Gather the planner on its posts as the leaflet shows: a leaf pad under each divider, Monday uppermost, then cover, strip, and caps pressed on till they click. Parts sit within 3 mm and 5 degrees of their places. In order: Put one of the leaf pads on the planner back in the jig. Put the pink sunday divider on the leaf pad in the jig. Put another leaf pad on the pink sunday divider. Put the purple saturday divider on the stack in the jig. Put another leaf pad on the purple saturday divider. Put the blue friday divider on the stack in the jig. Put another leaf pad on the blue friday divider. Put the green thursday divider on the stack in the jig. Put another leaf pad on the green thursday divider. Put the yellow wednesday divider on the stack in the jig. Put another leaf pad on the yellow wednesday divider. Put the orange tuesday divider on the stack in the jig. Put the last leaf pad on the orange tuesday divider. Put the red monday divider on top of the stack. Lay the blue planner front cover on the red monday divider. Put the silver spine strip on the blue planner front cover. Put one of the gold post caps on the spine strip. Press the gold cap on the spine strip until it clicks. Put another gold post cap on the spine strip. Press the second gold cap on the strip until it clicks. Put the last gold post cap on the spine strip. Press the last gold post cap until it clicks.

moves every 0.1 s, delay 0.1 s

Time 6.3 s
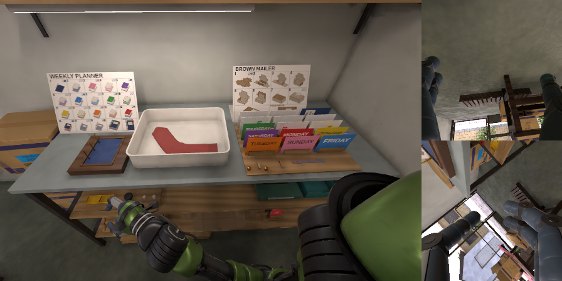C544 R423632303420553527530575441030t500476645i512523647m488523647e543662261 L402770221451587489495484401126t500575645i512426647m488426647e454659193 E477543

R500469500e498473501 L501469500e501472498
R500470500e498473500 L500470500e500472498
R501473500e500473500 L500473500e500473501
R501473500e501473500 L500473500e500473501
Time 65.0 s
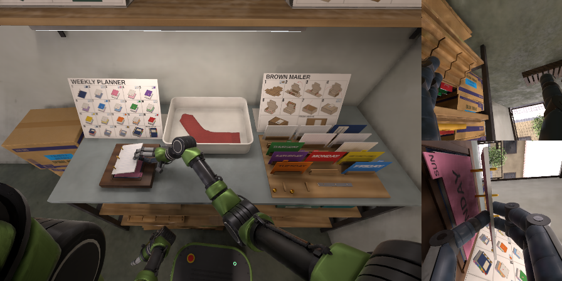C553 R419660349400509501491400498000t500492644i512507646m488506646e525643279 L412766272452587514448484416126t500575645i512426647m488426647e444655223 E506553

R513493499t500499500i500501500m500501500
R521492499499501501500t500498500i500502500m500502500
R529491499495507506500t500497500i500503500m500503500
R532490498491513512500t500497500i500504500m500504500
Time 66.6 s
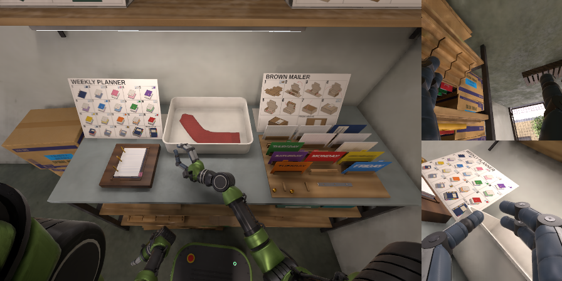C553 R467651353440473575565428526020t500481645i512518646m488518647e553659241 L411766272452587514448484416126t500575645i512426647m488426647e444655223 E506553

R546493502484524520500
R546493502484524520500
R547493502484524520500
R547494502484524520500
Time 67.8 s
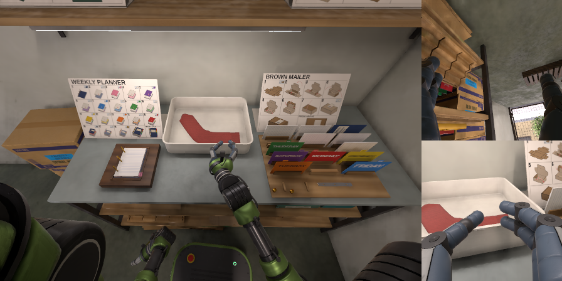C553 R517646356524514596597494477020t500481645i512518646m488518647e563658225 L411766272452587514448484416126t500575645i512426647m488426647e443655223 E506553

R552497498484524522500
R552496498484523521500
R553496497484523521500
R553495497484523522500
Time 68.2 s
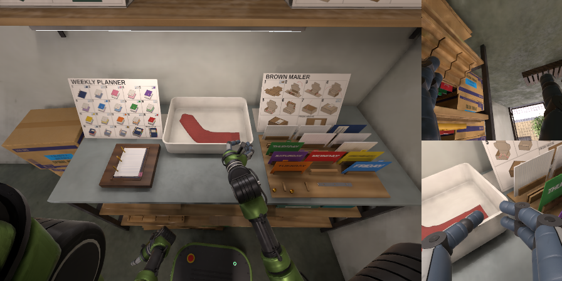C553 R535645355541539583587511451020t500481645i512518646m488518647e560658227 L411766272452587514448484416126t500575645i512426647m488426647e443655223 E506553

R554495496484523522500
R555494497484523522500
R555494496484523522500
R555493496484523521500
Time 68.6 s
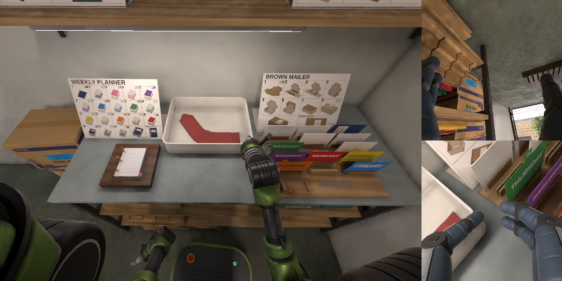C553 R553644353547564561567520428020t500481645i512518646m488518647e556659234 L411766272452587514448484416126t500575645i512426647m488426647e443655223 E506553

R554493497483523521500
R553493497484523521500
R549495497484523521500
R545498497484523521500
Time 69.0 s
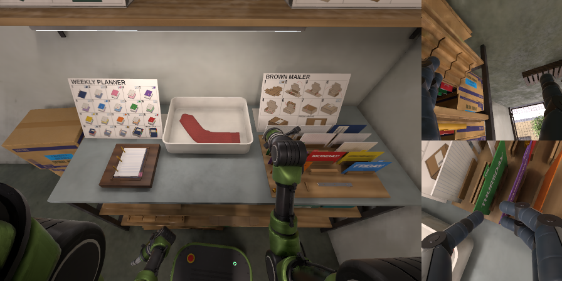C553 R571643352541584536540519410020t500481645i512518646m488518647e555658250 L411766272452587514448484416126t500575645i512426647m488426647e443655223 E506553

R538501498484522521500
R531504498484522520500
R521507499486519518500
R513508499488517515500
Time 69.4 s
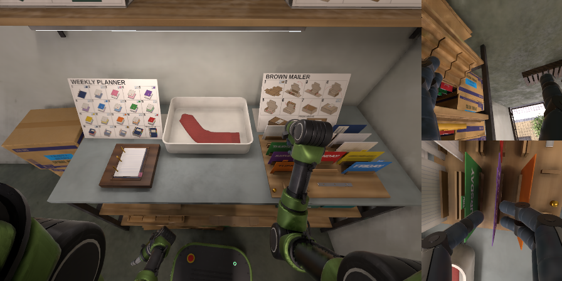C553 R583644350524596510512508401020t500481645i512518646m488518647e560654266 L411766272452587514448484416126t500575645i512426647m488426647e443655223 E506553

R506506499
hold
R500501499499502501500
hold
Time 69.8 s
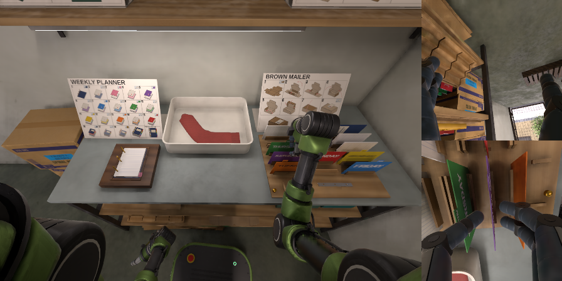C553 R585646350514599500500500400020t500481645i512518646m488518647e563651273 L411766272452587514448484416126t500575645i512426647m488426647e443655223 E506553

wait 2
R500499499
R500500499t500504500i500497500m500496500
R500507499t500505500i500496500m500495500
R501515499501499500500t500505500i500496500m500495500
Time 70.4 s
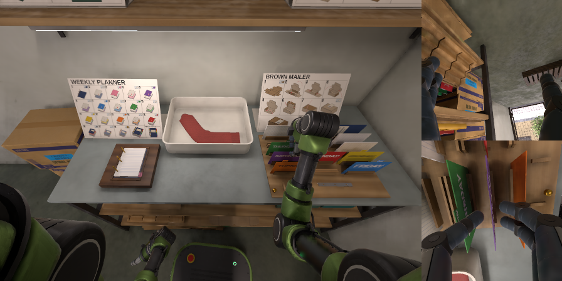C553 R585646350514599500499500400019t500482645i512518646m488518647e563651273 L411766272452587514448484416126t500575645i512426647m488426647e443655223 E506553

R501519499t500505500i500496500m500495500
R501518499t500505500i500496500m500495500
R500512500t500505500i500496500m500495500
Rt500505500i500496500m500495500
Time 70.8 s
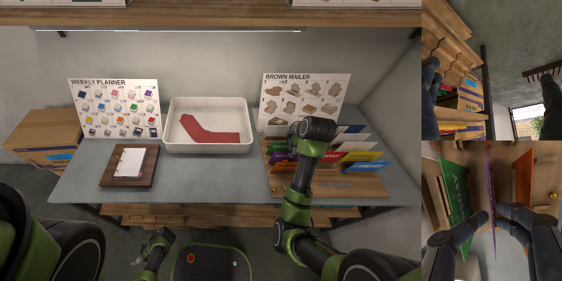C553 R585652350514599500500500400007t500488645i512513646m488512647e563653269 L411766272452587514448484416126t500575645i512426647m488426647e443655223 E506553

R499502499t500505500i500496500m500495500
R500499499i500496500m500495500
R500491499t500500499i500495500m500500499
R499480499t500502499i500499500m500498499
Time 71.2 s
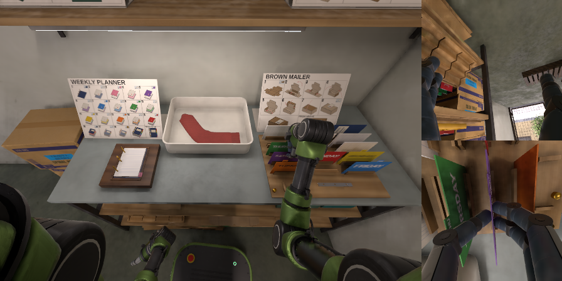C553 R585653350514599501500500400000t500492646i512509647m488508648e562653268 L411766272452587514448484416126t500575645i512426647m488426647e443655223 E506553

R495468497501500495500t500511495i500494497m500491496
R488463494503499489500t500519490i500488494m500485493
R473468487506496480500t500524486i500482491m500480490
R459477480510493475500
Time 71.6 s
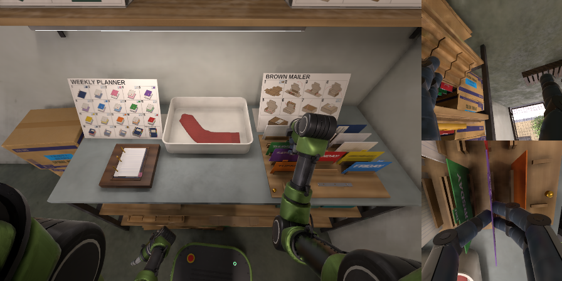C553 R584645350519598502500502400000t500494645i512508646m488507647e562652272 L411766272452587514448484416126t500575645i512426647m488426647e443655223 E506553

R446487473513491471500
R441493470515489471500i500482491
R438497470515487471500
R438500471516485472500
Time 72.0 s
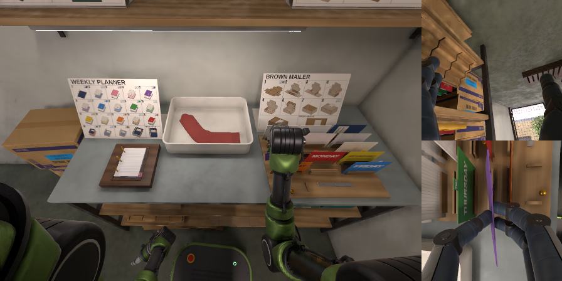C553 R569639343547587517512513402000t500495644i512507646m488507646e553656258 L411766272452587514448484416126t500575645i512426647m488426647e443655223 E506553

R437502474516484473500
R438503476516483473500
R439503480515482474500
R440503483514480474500
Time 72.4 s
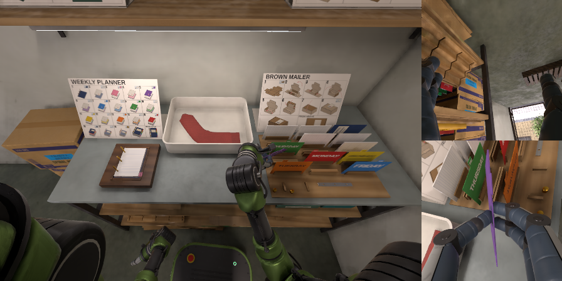C553 R549638335566563541535523409000t500495644i512507646m488507646e555659238 L411766272452587514448484416126t500575645i512426647m488426647e444655223 E506553

R443502488513479475500
R445501493512478475500
R448499498511477476500
R450498502510477476500
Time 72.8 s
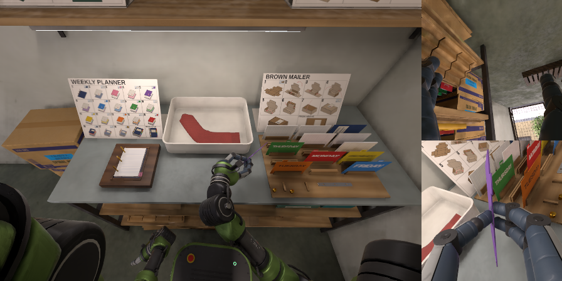C553 R529638331568534565561522424000t500495644i512507646m488507646e563658232 L411766272452587514448484416126t500575645i512426647m488426647e444655223 E506553

R453498506509476476500
R454498509508476476500t500521488i500482490
R456498511508475476500
R456498512508475476500
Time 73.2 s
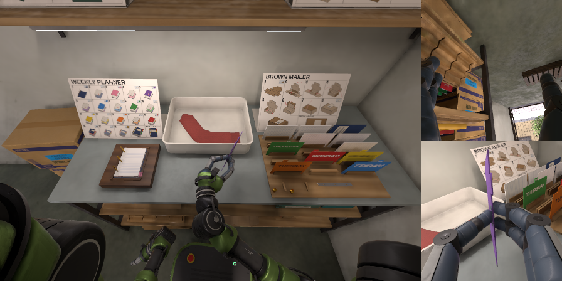C553 R512636333554508584584509446000t500495645i512507646m488507646e566658231 L411766272452587514448484416126t500575645i512426647m488426647e444655223 E506553

R456500511508475476500
R455501511508475476500
R454504510509475477500
R454505509509475477500
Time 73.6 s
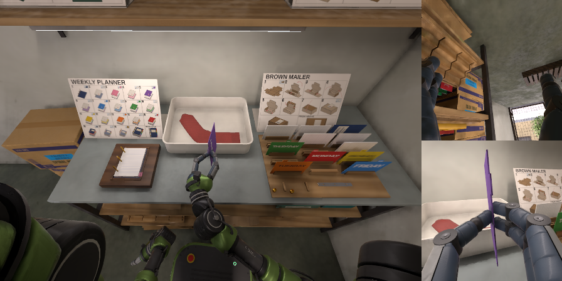C553 R496635336527487595595487471000t500495645i512507646m488507646e567658230 L411766272452587514448484416126t500575645i512426647m488426647e443655223 E506553

R458507508509477480500
R462507506509479482500
R465507506509481484500
R467506506508482485500
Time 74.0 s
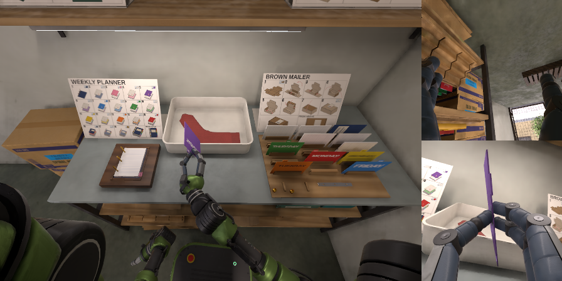C553 R480637339496474597593465495000t500495645i512507646m488507646e565658230 L411766272452587514448484416126t500575645i512426647m488426647e444655223 E506553

R467506505508483485500
R467507505508482485500
R463507507510480483500
R459507508511477482500
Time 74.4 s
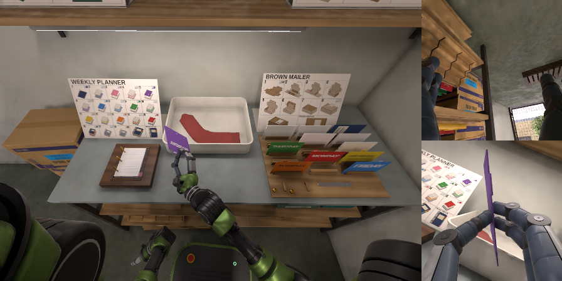C553 R469639341472468591585449508000t500495645i512507646m488507646e561658232 L411766272452587514448484416126t500575645i512426647m488426647e444655223 E506553

R456506510512475480500
R455506510512473480500
R455506510512473479500
R455505510511473479500
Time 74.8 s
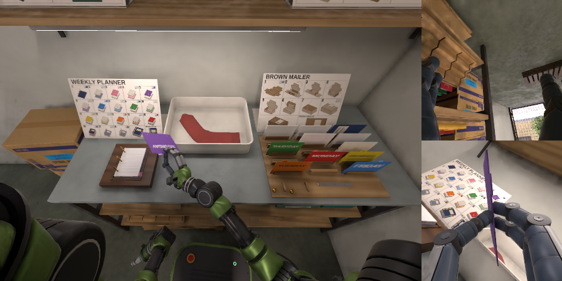C553 R454642344443467575568430521000t500495645i512507646m488507646e553659240 L411766272452587514448484416126t500575645i512426647m488426647e444655223 E506553

R456504510511474478500
R457504510511474478500
R458504509512474478500
R460504508512474479500
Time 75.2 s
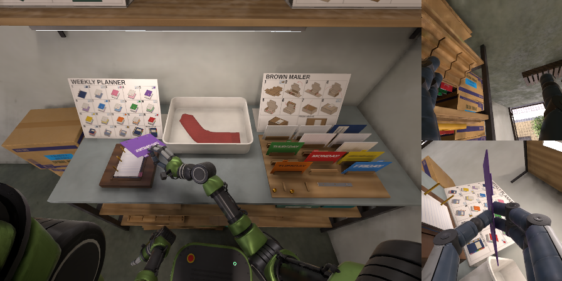C553 R438644347416477550541413527000t500495645i512507646m488507646e542656255 L412766272452587514448484416126t500575645i512426647m488426647e444655223 E506553

R464504507513474480500
R468506505514473482500
R475507504515473485500
R481508503515474488500
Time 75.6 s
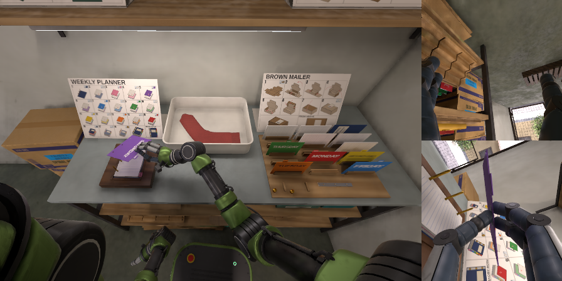C553 R425647349402493519511403521000t500495645i512507646m488507646e531648272 L412766272452587514448484416126t500575645i512426647m488426647e444655223 E506553

R488508502514478491500
R494507501511482493500
R498505500507489496500
hold
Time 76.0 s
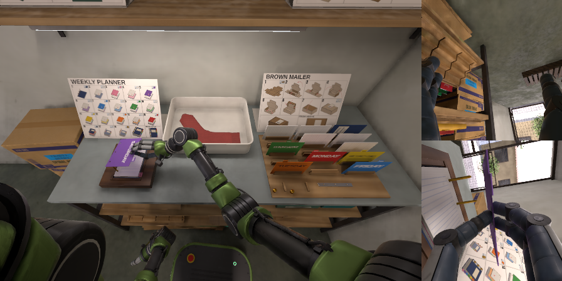C553 R419650349400503492496400506000t500495645i512507646m488507646e523640284 L412766272452587514448484416126t500575645i512426647m488426647e444655223 E506553

Rt500521489i500481490
hold
hold
R501505499502500499500
R501510498503499499500
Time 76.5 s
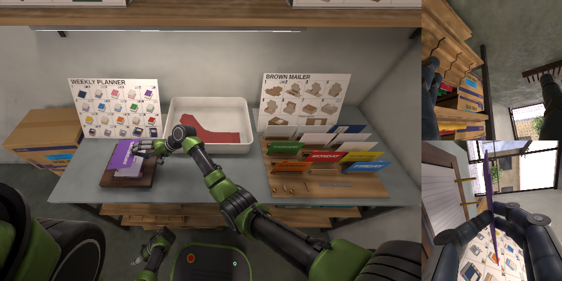C553 R419651349401506487494400503000t500495645i512507646m488507647e522638286 L412766272452587514448484416126t500575645i512426647m488426647e444655223 E506553

R502513498
R501512499
R501513499
R501514499500500499500
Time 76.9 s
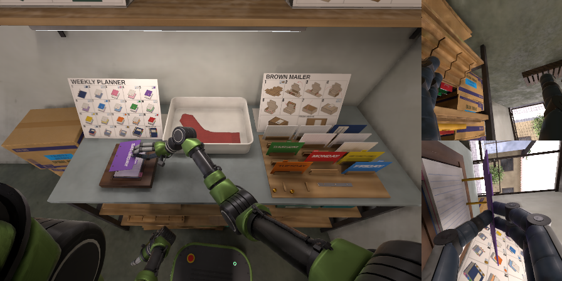C553 R419655349401507486493400500000t500495645i512507646m488507647e522638286 L412766272452587514448484416126t500575645i512426647m488426647e444655223 E506553

R500513499500500495500
R499511499500500491500
R498507499500500488500
R499504499500500488500
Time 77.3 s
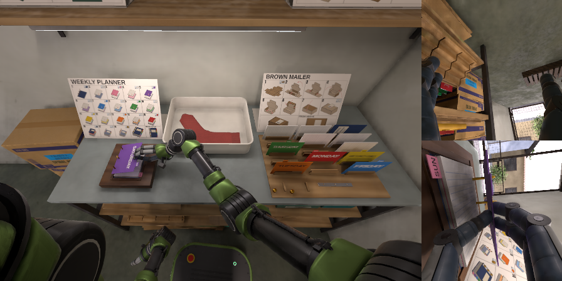C553 R419660349402511486489401500000t500495645i512507646m488507647e522638286 L412766272452587514448484416126t500575645i512426647m488426647e444655223 E506553

R499501499500500491500
R500500499
hold
hold
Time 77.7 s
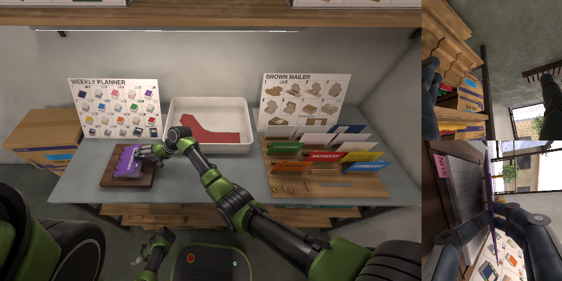C553 R419661349403522486478403500000t500495645i512507646m488507647e520636287 L412766272452587514448484416126t500575645i512426647m488426647e444655223 E506553

hold
R502497499t500511495i500490495m500490496
R505495499t500500499i500499500m500499500
R513493499t500499500i500501500m500501500
R523492499499501501500t500498500i500503500m500503500
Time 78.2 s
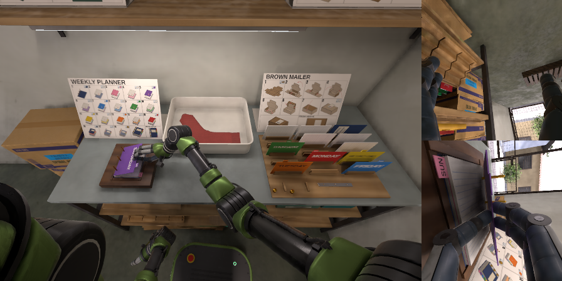C553 R419661349404523486477403500000t500493645i512508647m488508647e520636287 L412766272452587514448484416126t500575645i512426647m488426647e444655223 E506553

R537489499494507505500t500497499i500504499m500504499
R548486499488513510500t500492500i500508500m500508500
R559486499483518515500t500490500i500508500m500509499
R565487499481521517500t500492501m500507500
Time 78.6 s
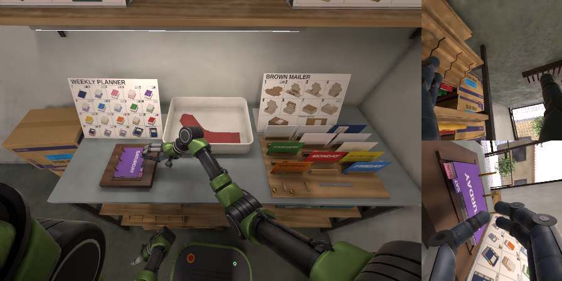C553 R431657349401516494484402510009t500487645i512514646m488514647e527642283 L412766272452587514448484416126t500575645i512426647m488426647e444655223 E506553

R569489500480522518500
R571490500479523518500t500498500
R571491501479523518500
R571492501479523518500
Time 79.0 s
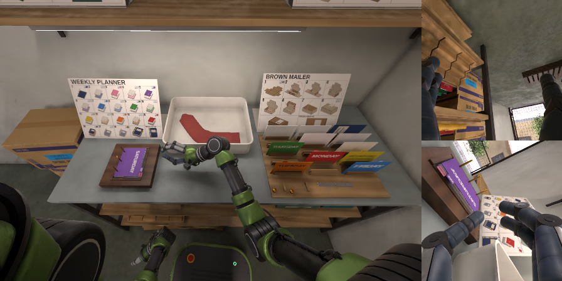C553 R454653350402498518508406534020t500481645i512518646m488519647e541652269 L411766272452587514448484416126t500575645i512426647m488426647e444655223 E506553

R570492502479523517500
R570493502479523517500
R570493502480523517500
R570493501480523517500
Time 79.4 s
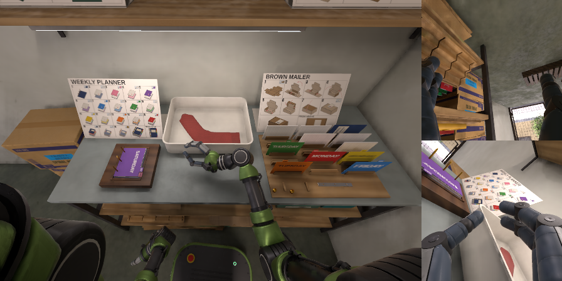C553 R478650352412488546537421549020t500481645i512518646m488519647e551657254 L411766272452587514448484416126t500575645i512426647m488426647e443655223 E506553

R570493500480523517500
R569493500479523516500
R569494500479523516500
R569493500479524516500
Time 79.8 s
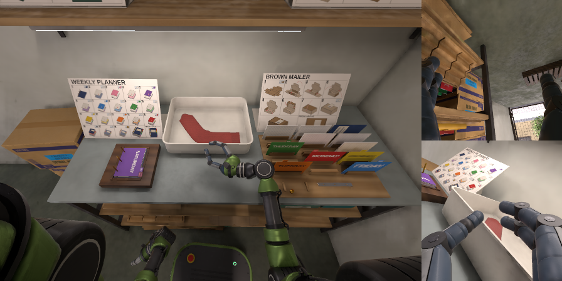C553 R502648353430487570563443552020t500481645i512518646m488519647e555659239 L411766272452587514448484416126t500575645i512426647m488426647e443655223 E506553

R569493500479524516500
R569493500480524516500
R569493500480524516500
R568494500480524517500
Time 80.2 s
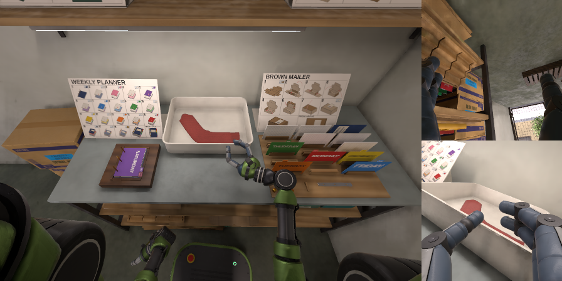C553 R525646353454496588585468543020t500481645i512518646m488519647e554658229 L411766272452587514448484416126t500575645i512426647m488426647e443655223 E506553

R568493500480524517500
R568494501480524517500
R568494501480524516500
R569494502479524516500
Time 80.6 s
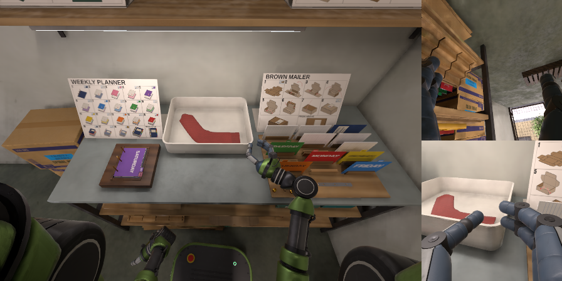C553 R549644354478511597597494523020t500481645i512518646m488519647e551658225 L411766272452587514448484416126t500575645i512426647m488426647e443655223 E506553

R569494502480524516500
R568494503480524516500
R568495504480525516500
R568495505480525516500
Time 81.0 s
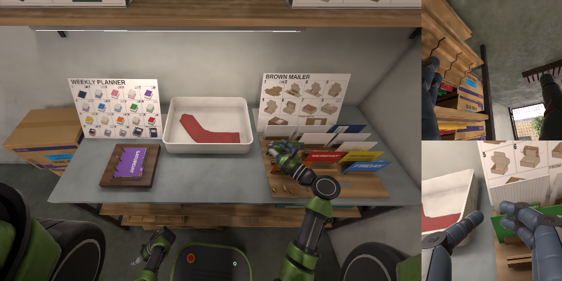C553 R572643354500532595599515495020t500481645i512518646m488519647e550658229 L411766272452587514448484416126t500575645i512426647m488426647e443655223 E506553

R568495505480525516500
R568495506480525516500
R569495506480525516500
R570495507480524516500
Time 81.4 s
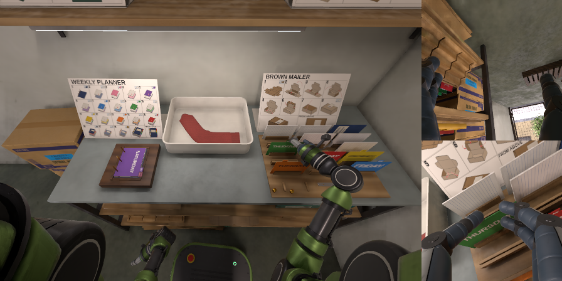C553 R596642356517555582588528463020t500481645i512518646m488519647e557659240 L411766272452587514448484416126t500575645i512426647m488426647e443655223 E506553

R571496507480524516500
R571495508480524516500
R571495508479524516500
R572495507479523515500
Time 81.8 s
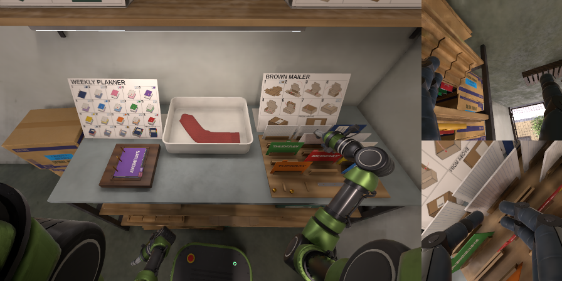C553 R620642358524576561568532434020t500481645i512518646m488519647e571655256 L411766272452587514448484416126t500575645i512426647m488426647e443655223 E506553

R572495507479523515500
R572496507480523515500
R569497507480523516500
R565500507480524516500
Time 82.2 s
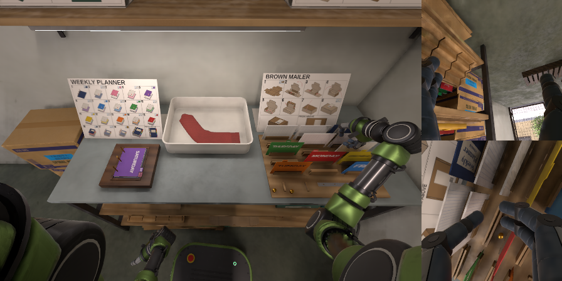C553 R644642360521592534542523412020t500481645i512518646m488519647e588645273 L411766272452587514448484416126t500575645i512426647m488426647e443655223 E506553

R557503506481524516500
R548507505482523515500
R534509504485521513500
R521511502488518511500
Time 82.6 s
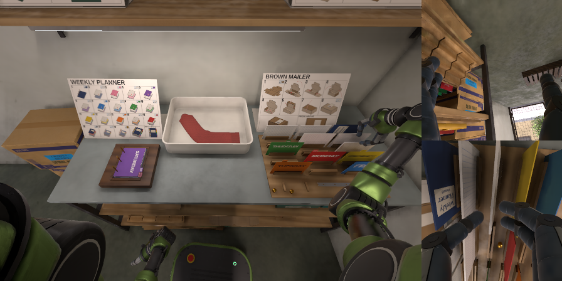C553 R663643362507599509514508401020t500481645i512518646m488519647e604629285 L411766272452587514448484416126t500575645i512426647m488426647e443655223 E506553

R510508501493512506500
hold
hold
hold
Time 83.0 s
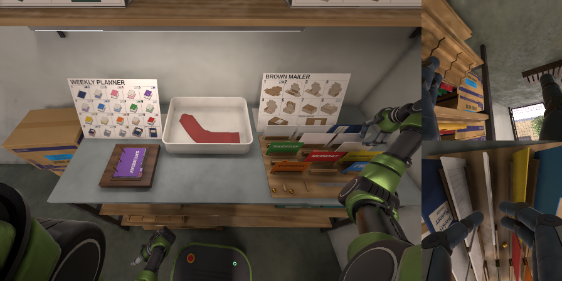C553 R667646362500600500500500400020t500481645i512518646m488519647e609622289 L411766272452587514448484416126t500575645i512426647m488426647e443655223 E506553

R499499499500500500500
hold
R499499499
R499504500t500504500i500496500m500495500
R499512501
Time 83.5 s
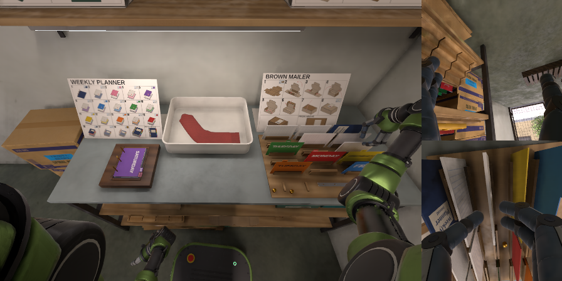C553 R667646362500600500500500400020t500481645i512518646m488519647e609622289 L411766272452587514448484416126t500575645i512426647m488426647e443655223 E506553

R499518501501501500500t500504500m500495500
R498518500t500504500i500496500m500495500
R499513500t500504500i500496500m500495500
R499508499500500500500t500504500i500496500m500495500
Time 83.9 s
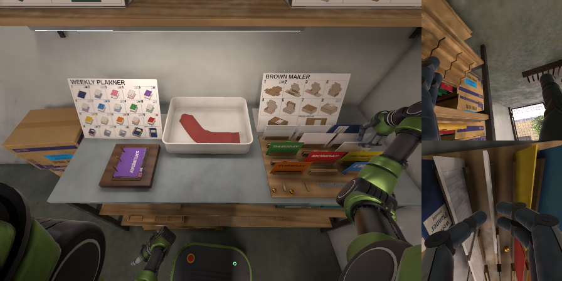C553 R667651363500600500499500400011t500485645i512514646m488513647e608623288 L411766272452587514448484416126t500575645i512426647m488426647e443655223 E506553

Rt500504500i500496500m500495500
R499501499t500504500i500496500m500495500
R499495499t500502500i500496500m500499499
R499485499t500499500i500496500m500500499
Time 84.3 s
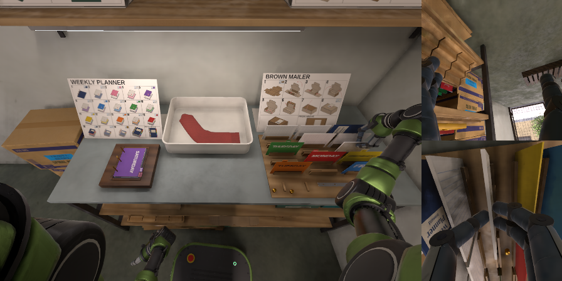C553 R667654363500600500499500400002t500490646i512509646m488508647e607624288 L411766272452587514448484416126t500575645i512426647m488426647e443655223 E506553

R498473499500500497500t500505498i500498499m500495498
R496463499499500493500t500514494i500492496m500488496
R487458497499500485500t500522488i500485492m500482492
R475456494499499477500t500523486i500483491m500481490
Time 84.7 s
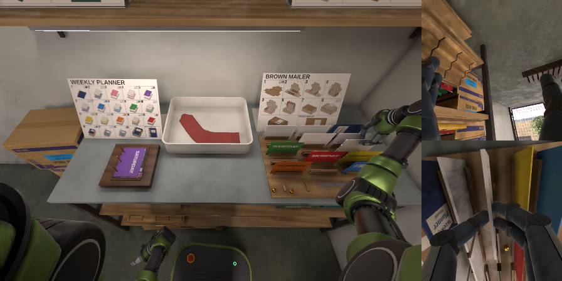C553 R666647363503600500499500400000t500491645i512508646m488507647e607623289 L411766272452587514448484416126t500575645i512426647m488426647e443655223 E506553

R460458490502497471500t500522487m500481490
R448461486504494469500t500521488
R440465484507491469500
R435469484508489471500
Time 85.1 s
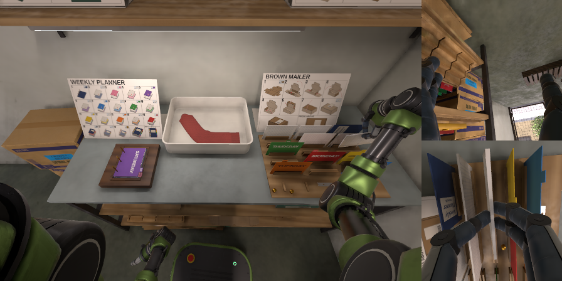C553 R657633360532595502502502400000t500492644i512507646m488507646e596632288 L411766272452587514448484416126t500575645i512426647m488426647e443655223 E506553

R432474486509486473500
R430479489509484475500
R429483492509482476500
R429487494509480477500
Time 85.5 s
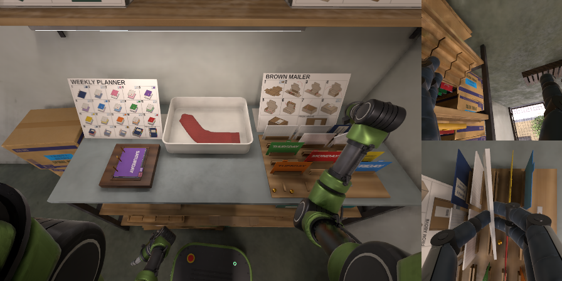C553 R636623356559579518518509402000t500492644i512507646m488507646e578646279 L411766272452587514448484416126t500575645i512426647m488426647e443655223 E506553

R429491497509478478500
R429495499509476479500
R429498501508474480500
R429501502508473481500
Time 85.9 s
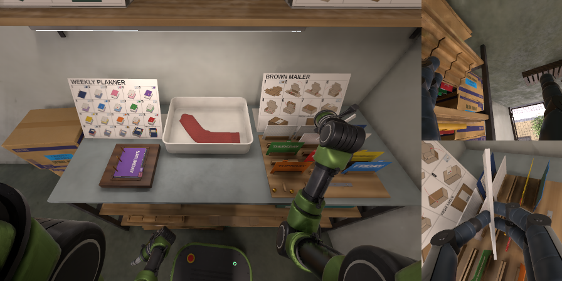C553 R612619356570559541544510411000t500492644i512507646m488507646e564654264 L411766272452587514448484416126t500575645i512426647m488426647e443655223 E506553

R430503503507473481500
R430505504507473482500
R431507503507472482500
R431509502507472482500
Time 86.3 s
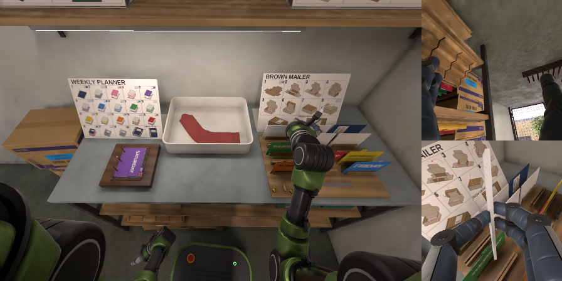C553 R588620358564539566571504429000t500492644i512507646m488507646e556658247 L411766272452587514448484416126t500575645i512426647m488426647e443655223 E506553

R432510501507472482500
R432511500507473482500
R432512499507473482500
R432513498507473482500t500520489i500482490m500480489
